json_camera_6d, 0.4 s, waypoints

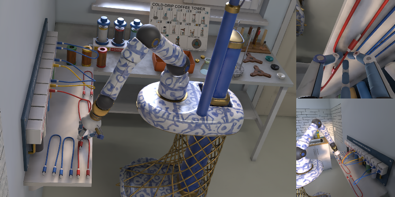R -300 172 1771, -48 64 60, -88 -33 -36, 15, tips 0 -16 145, 12 7 145, -13 8 145. Base. Camera 1253, 14 -79 -59
{"arm": {"position": [-0.300, 0.172, 1.771], "rotation": [0.034, 0.692, -0.721, -0.876, -0.327, -0.355], "gripper": 0.015, "thumb": [0.000, -0.016, 0.145], "index": [0.012, 0.007, 0.145], "middle": [-0.013, 0.008, 0.145]}, "base": [0.000, 0.000, 0.000]}

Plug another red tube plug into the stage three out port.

{"arm": {"position": [-0.300, 0.172, 1.772], "rotation": [0.034, 0.692, -0.721, -0.875, -0.328, -0.355], "gripper": 0.010, "thumb": [0.000, -0.012, 0.144], "index": [0.008, 0.005, 0.144], "middle": [-0.009, 0.005, 0.144]}, "base": [0.000, 0.000, 0.000]}
